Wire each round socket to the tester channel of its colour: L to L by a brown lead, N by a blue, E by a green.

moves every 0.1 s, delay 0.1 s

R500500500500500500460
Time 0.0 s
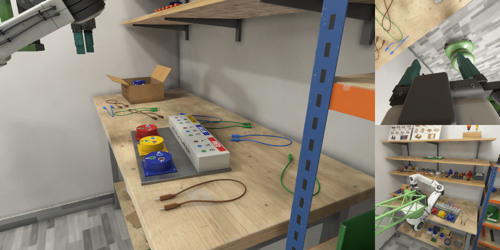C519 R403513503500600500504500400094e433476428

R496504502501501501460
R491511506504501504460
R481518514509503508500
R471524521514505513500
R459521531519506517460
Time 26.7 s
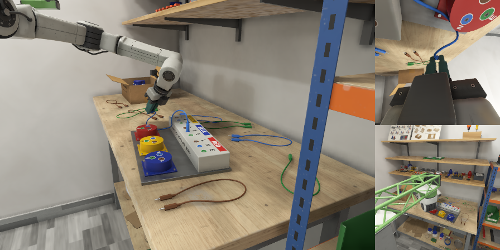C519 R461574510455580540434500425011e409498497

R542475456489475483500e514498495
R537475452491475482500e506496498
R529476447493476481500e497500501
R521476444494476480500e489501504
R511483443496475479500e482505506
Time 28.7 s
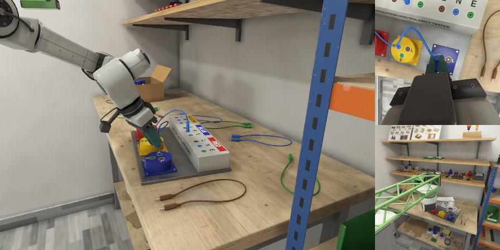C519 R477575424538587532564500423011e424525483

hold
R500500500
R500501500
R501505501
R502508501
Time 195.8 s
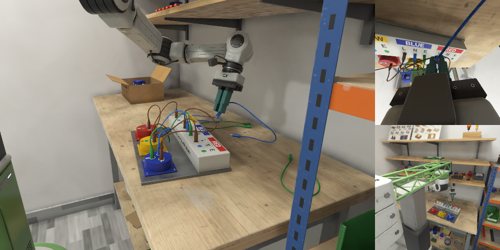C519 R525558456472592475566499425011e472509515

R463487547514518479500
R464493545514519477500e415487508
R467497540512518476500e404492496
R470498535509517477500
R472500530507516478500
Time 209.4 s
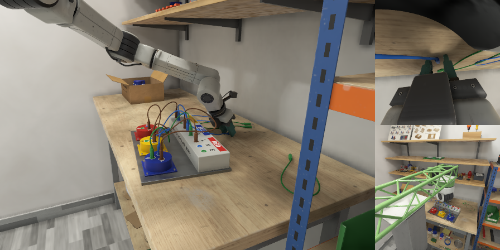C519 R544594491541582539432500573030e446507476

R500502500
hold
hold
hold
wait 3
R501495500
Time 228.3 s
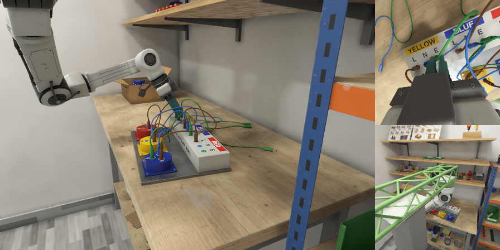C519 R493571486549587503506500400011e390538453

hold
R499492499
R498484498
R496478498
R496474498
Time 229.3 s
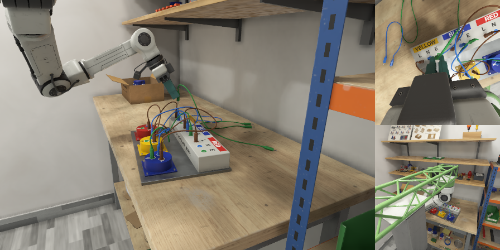C519 R490552485549587503506500400011e388531458

R480501495
R483513495
R490521497
R496525498
R499527499
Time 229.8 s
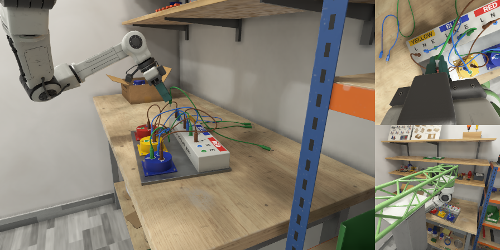C519 R482557483549587502506500400011e382534453

R502527500
R506525502
R514519504
R520513505
R521507505
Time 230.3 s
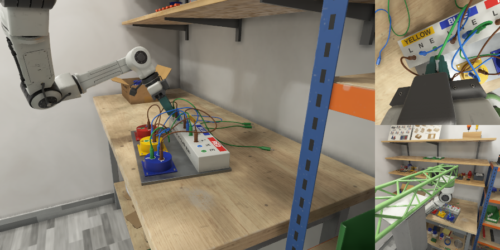C519 R486570484549587502506499400011e384539448

R517503505
R510501503
hold
hold
hold
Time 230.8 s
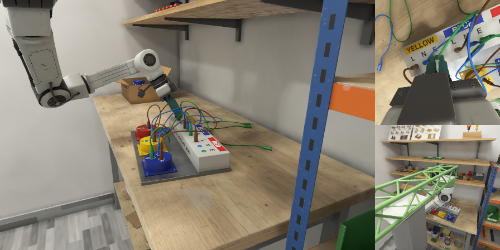C519 R492571485549587502506500400011e390539451

R501501500
R501503500
R501506500
R500507500
R500506499
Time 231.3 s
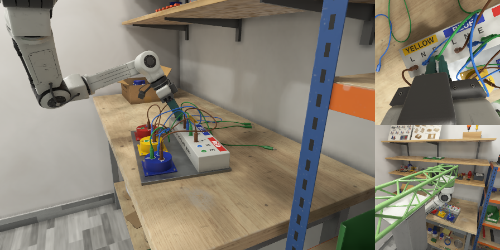C519 R493573485549587502506500400011e390539451

R500504500
R500503500
hold
hold
R500507500
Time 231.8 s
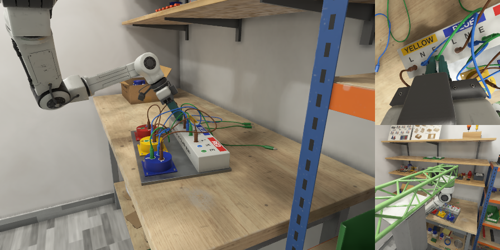C519 R493574485549587502506499400011e390540450

R500511500
R500514500e499502497
R500516499e500502498
R500516499
hold
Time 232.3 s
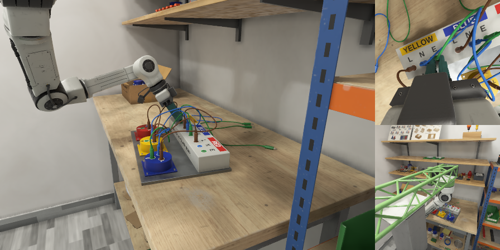C519 R492576485551586503506500400011e389541448

hold
R501503500
R501499500
R501498500
hold
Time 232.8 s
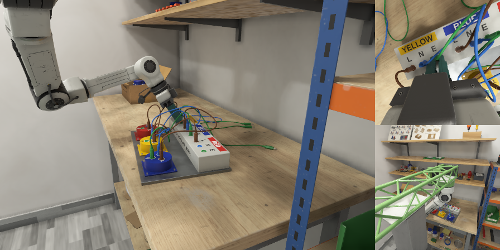C519 R492577485549587502506499400011e390541449

hold
R501497500500500500510
R501497500500500500508
hold
hold
R500500500
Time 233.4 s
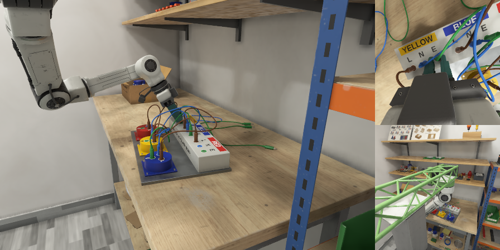C519 R493576485548588502506499400021e390540450

hold
hold
hold
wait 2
R497494500
R494487499500500500503
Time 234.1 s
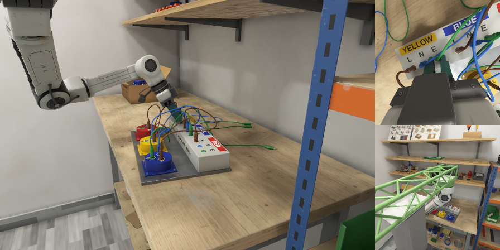C519 R493576485548587502506499400019e390540450

R491475500
R491463500500499500509
R494454499500498500500
R500452499500496502500e502478524
R507461498499490505500e513476529
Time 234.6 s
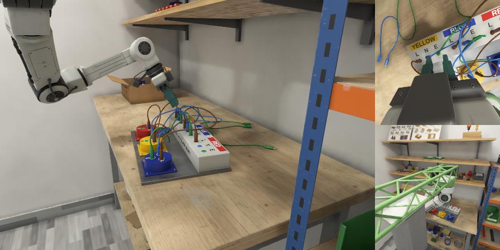C519 R489558485548588504508500400028e388535454

R514474498498483509500
R521491496497476512500
R525502494496472513503
R526508493494469514500e553488518
R526510492492468514500e551478521
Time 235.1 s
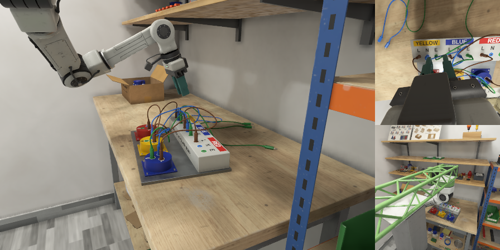C519 R499551483527596513546499411028e403525468

R526508491490468512500e548469522
R526505490489468511500e546466519
R527502489488469510500e544467513
R529501489487469508500e541472507
R529499489486468506500e538484500
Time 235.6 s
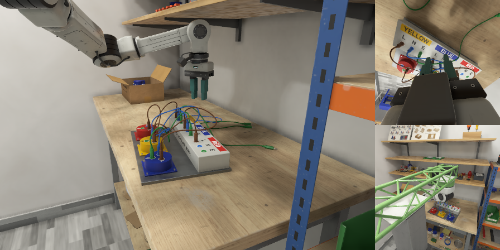C519 R513554478500600501587500451031e429510478

R530498489485468504500e534497493
R531499488485468503500e530505489
R532502488484468501500e525508488
R533508488484469499500
R533513489485469497500
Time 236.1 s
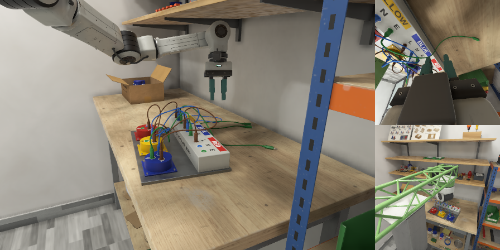C519 R530554472502596471600501509031e447508475

R534521489486468495500
R535528490486468493500
R536536491487468492500
R535541492488469490500
R533540494490471489500
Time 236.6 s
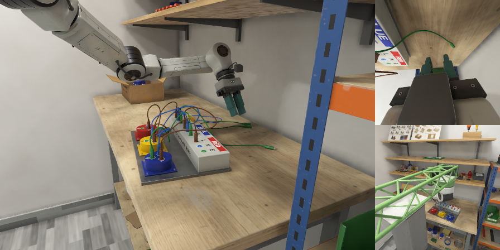C519 R549569466532584457578502562031e452520465

R529535496493474490500
R521525497495481492500
R513516498498488494500
R506507500500494497500
R502502500
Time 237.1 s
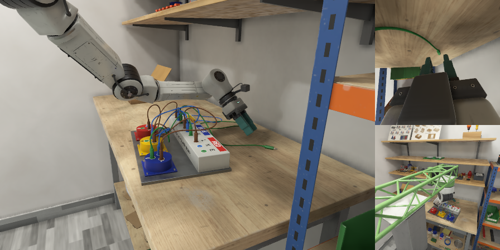C519 R560583464557573464552501585031e450534454

hold
hold
R508502495
R516506490
R524511485
R526515483
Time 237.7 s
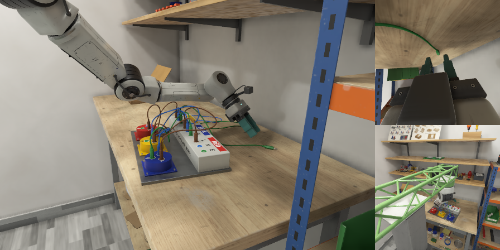C519 R563584463558573464552501586031e453534453

R521516486
R513515491
R507511496500499499500
R503508497500499500469
R501505499500500500500
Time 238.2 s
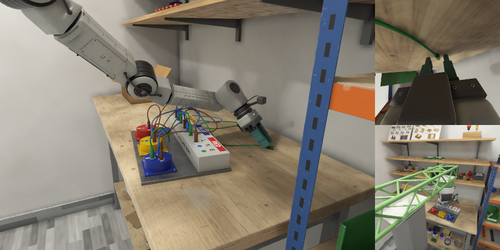C519 R573592457558573465551501586031e464531448

hold
hold
hold
hold
hold
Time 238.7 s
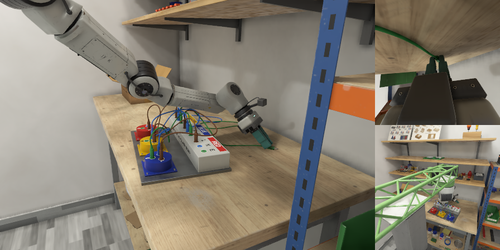C519 R574593456558573465551501586011e465531447

hold
R498495499
R494489498501502501500
R484479497502507504500
R472471495504512506500e480497519
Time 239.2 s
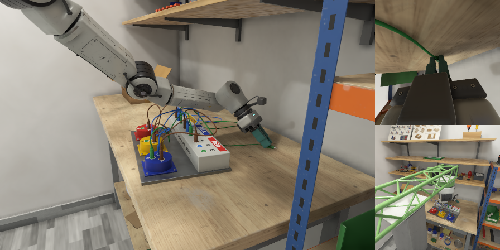C519 R572591456558574465552500585011e463531448

R458466494506518508500e475495523
R447465493508522510500e474493524
R442465495511525511500e475490524
R440465498512526511500e477487524
R439464501513527510500e478484524
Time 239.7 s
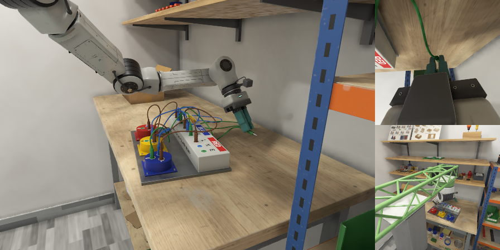C519 R550574453534586461577499564011e450529459

R440464503514528509500e477481524
R442465506515528507500e476475526
R443468508516528506500e471462533
R444476510517529504500e466455534
R445484512518531502500e463453530
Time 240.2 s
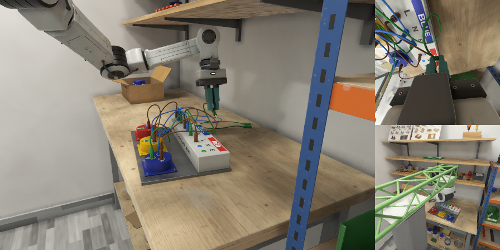C519 R519557455506597477598499520011e436517473

R448490512518532500500e459463521
R451494512519531498500e456473513
R456497511518531495500e452479507
R461499509518531493500
R465501506517531491500
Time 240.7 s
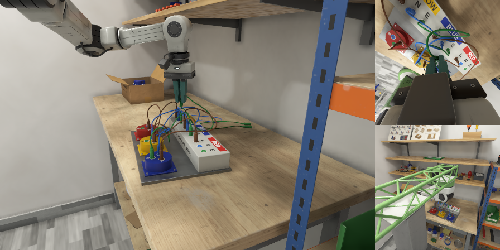C519 R493552461505599510593499464011e412500483

R467503503515531489500e433498485
R470503500513531487500
R472504495512531486500
R473504490511531484500e421483461
R473504485509530483500e425472457
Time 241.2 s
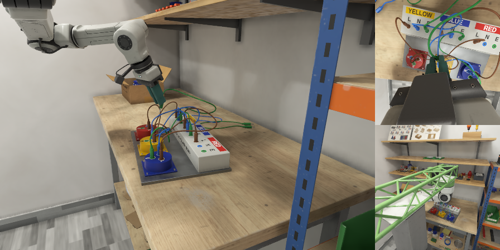C519 R476553462537589525558499418011e376497474

R473506482506529483500e434469454
R474511481503527484500e450472458
R480522487502520487500e473481476
R486532493501513491500e498487500
R495536497500507496500e508503509
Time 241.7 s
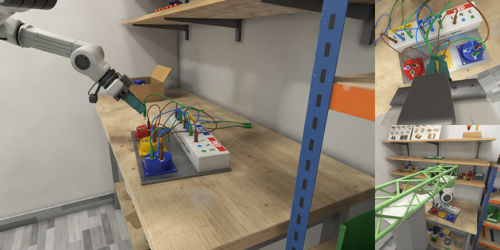C519 R463559453570571508512499401011e346484453

R503533500e510520506
R507523500500500500500
R506512500
R503504501500500500500
hold
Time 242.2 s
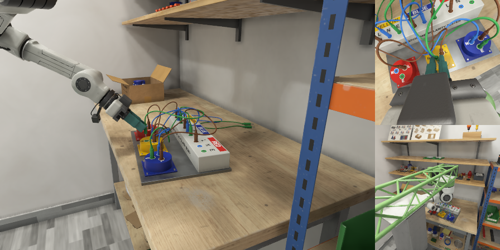C519 R463573452573569504506499400011e350490455

hold
hold
R500503498
R501506496
R501507497
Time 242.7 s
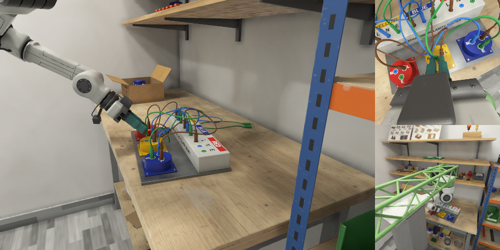C519 R464575452573569504506499400011e350491456

R500507499
R500506500
R499505500
hold
hold
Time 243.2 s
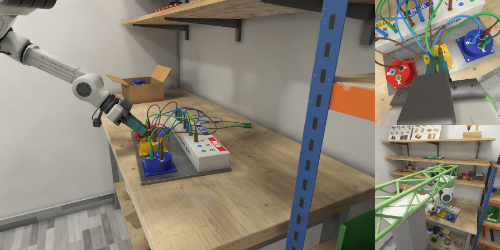C519 R464576452574567504506499400011e350493455

R499498500
R499492500
R500491499
hold
R500499500
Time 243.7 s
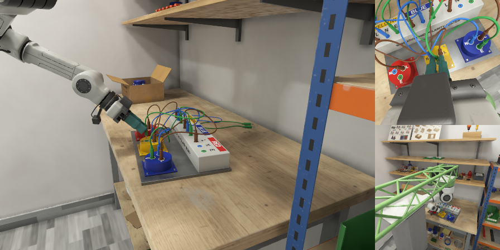C519 R464574451573569504506499400011e350492455

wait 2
R500502501
R500505502
R500507501
R500507500
R500505500
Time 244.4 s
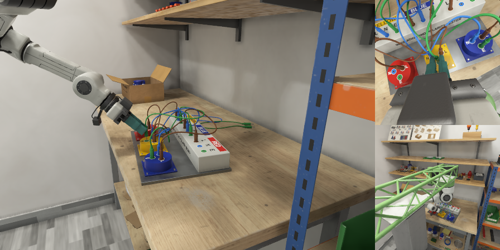C519 R464576452573568504506499400011e350492455

R500504500
hold
hold
R500506500
R500511500
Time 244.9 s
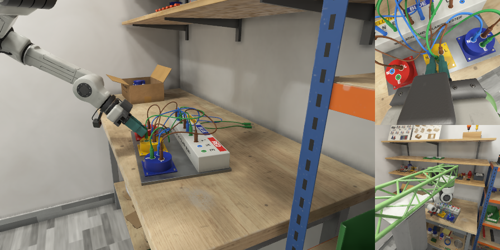C519 R464577452573568504506499400011e350493455

R500513500
R499515501
R499514501
R499510501
hold
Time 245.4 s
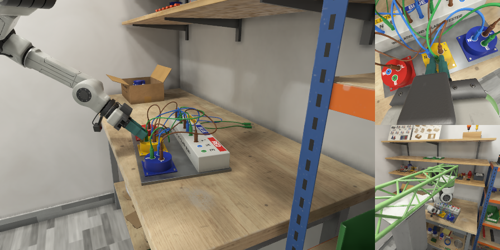C519 R464580452575566503506499400011e351495456

hold
R499504501
R499499501
R499498501
hold
R500498501
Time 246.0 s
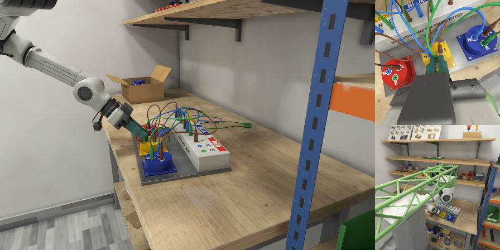C519 R464580452573568503506499400011e351495456

hold
R500498501501500500510
R500498501501500500508
hold
hold
R499499500
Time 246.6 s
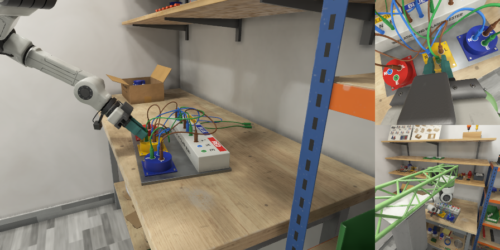C519 R464579452573569504506499400020e351495456

hold
hold
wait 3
R496496500
R491489500500500500503
R487477499
